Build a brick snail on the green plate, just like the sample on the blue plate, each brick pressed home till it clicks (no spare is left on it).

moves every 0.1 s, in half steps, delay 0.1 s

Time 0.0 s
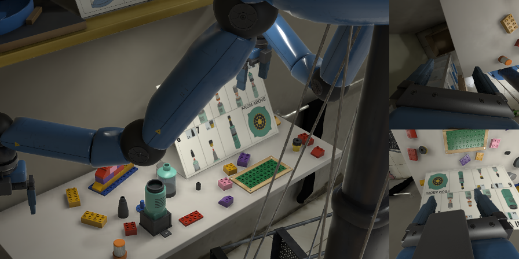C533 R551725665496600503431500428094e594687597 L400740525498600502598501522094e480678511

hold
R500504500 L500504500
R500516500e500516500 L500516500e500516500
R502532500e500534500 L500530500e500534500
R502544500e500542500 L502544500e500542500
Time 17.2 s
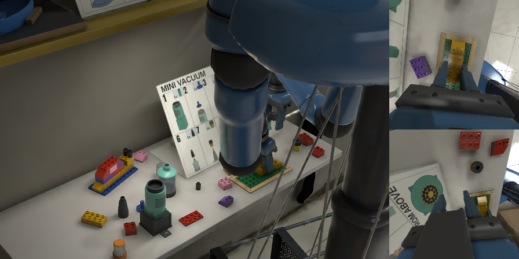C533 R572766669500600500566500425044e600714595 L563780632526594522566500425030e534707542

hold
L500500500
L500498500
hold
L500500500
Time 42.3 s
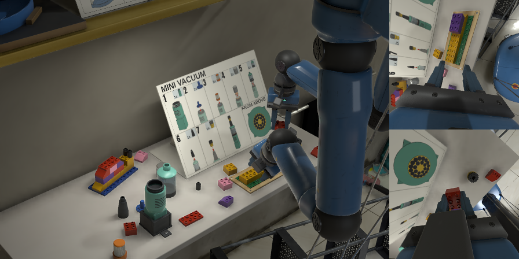C533 R575763660500600501598500482030e636716609 L555765606485579560562555443044e582713496

R457500442500538500500 L503494492508500503500
R463500438500538500500
R469498433498536502500
R472500431498536502500
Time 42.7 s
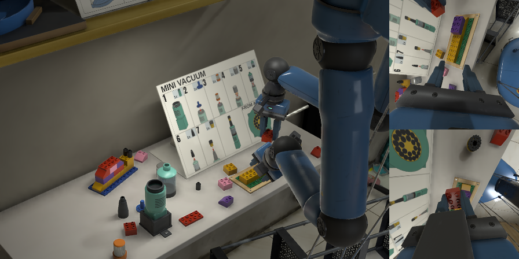C533 R566763647500600501589500455030e634716608 L555764605484575564561559447044e583711490

R476504430500538500500 L500500500
R479508434500536500500
R480518444498532500500
R485528457498528500500
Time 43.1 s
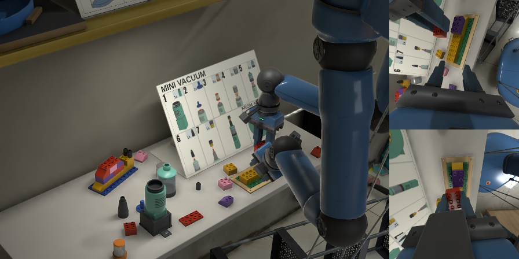C533 R560764632500600501574500432030e635716607 L555764605484575564561559447044e583712490

R491526477498518500500
R497520494
R500514500
R500508500
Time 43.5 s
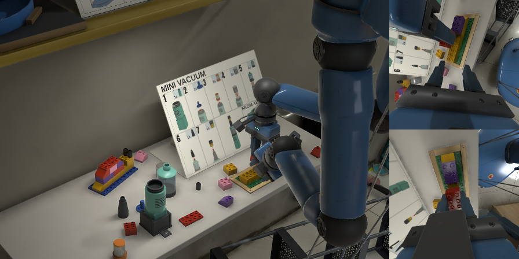C533 R558770628500600500566500425030e635716606 L555764605484575564561559447044e583712490

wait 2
R502500500
hold
R500500500
hold
R500502500
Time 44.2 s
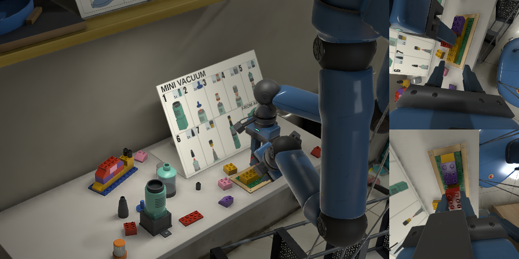C533 R558771628500600500566500425030e635716606 L555764605484575564561559447044e583712490

R502512502
R505522506
R505522506
R504516504
